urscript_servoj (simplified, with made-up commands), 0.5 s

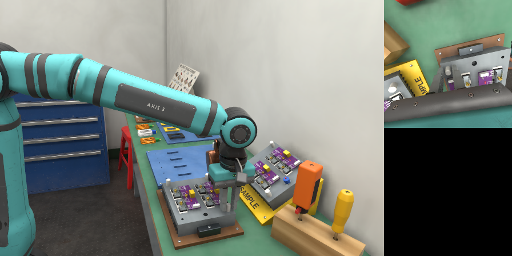R joints 57 1 107 0 73 -104, 382 -496 54, 0 0 -100, -73 68 0, 20. Base. Camera -185 -689 497, 82 45 -36, 49 -87 3
servoj([0.9958, 0.0106, 1.8598, -0.0003, 1.2700, -1.8195])
rq_move(208)
set_base([0.000, 0.000, 0.0000])

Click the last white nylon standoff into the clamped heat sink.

servoj([0.9474, 0.0035, 1.8052, -0.0006, 1.3323, -1.7711])
